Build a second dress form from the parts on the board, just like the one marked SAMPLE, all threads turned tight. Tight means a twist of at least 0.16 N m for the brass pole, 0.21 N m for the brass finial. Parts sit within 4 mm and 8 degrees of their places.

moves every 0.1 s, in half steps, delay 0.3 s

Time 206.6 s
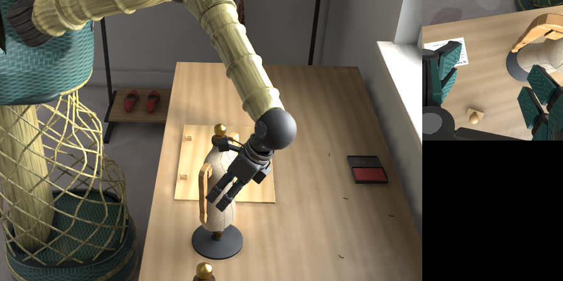C536 R509724504457589518548505588080e484630595

hold
hold
hold
hold
hold
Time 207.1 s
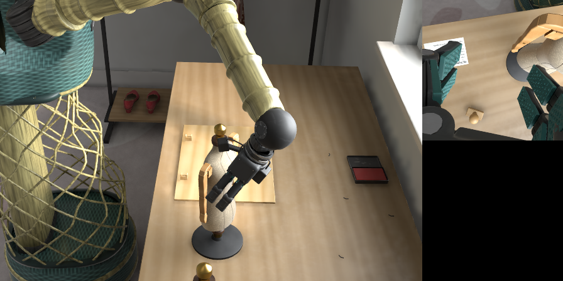C536 R509724504457589518548505588080e484630595

done
